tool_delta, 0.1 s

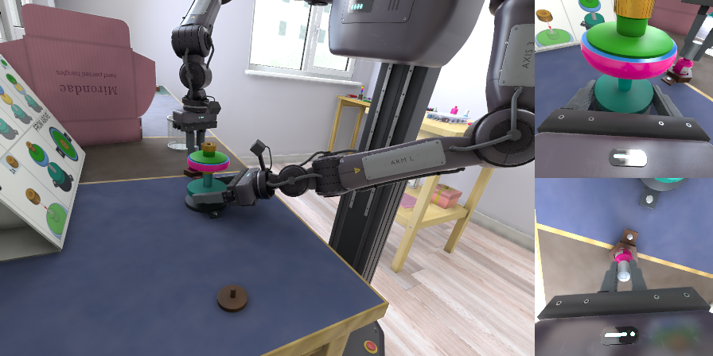R -172 267 728, 1 100 -1, -66 0 -75, 18. L -104 295 572, -93 31 20, 21 0 98, 90. Base. Camera 1173, 5 40 92, 99 -12 0

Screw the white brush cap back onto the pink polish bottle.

R500500502500500524494 L500501501500500500494 B500500500
